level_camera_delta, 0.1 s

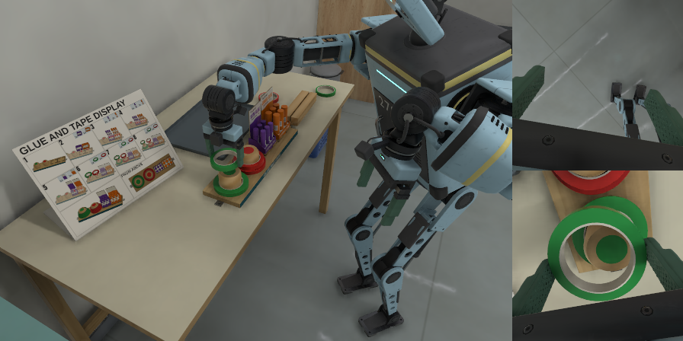R -114 712 924, 1 100 2, 88 0 -47, 96. L 231 548 558, -19 98 -7, -18 3 98, 110. Base. Camera 833, -2 64 77, 100 3 0

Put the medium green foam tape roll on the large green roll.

R509513485499499500499 L500500500500500500500
